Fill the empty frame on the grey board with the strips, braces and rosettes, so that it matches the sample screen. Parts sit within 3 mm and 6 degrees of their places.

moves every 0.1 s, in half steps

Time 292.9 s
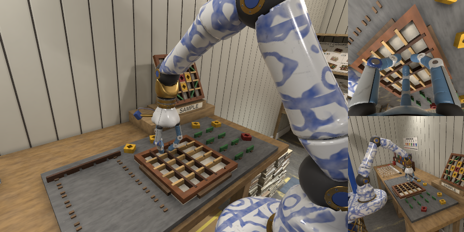C523 R492591398499600498540503591024t500480647i517510646m483510647e535486344

R428500489503464501500
R428500489503464501500
R426500490501464502500
R429500491500466500500
R429500491501466502500
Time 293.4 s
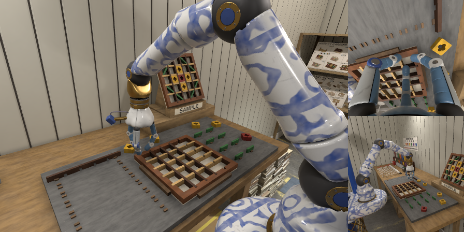C523 R472591395500600498507502600024t500480647i517510646m483510647e525493346

R429500491501464502500
R431500491501464502500
R429502491501466502500
R428502489501466502500
R429502491501464502500
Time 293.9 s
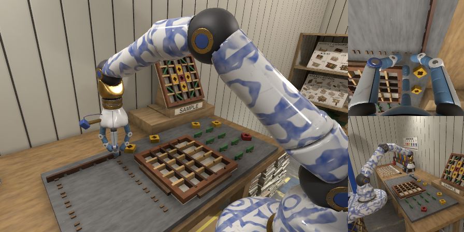C523 R452591392500600499473501596024t500480647i517510646m483510647e515503349

R429504491501464502500
R429506491501464502500
R431510491503466501500
R440514492501470502500
R453520493501474502500
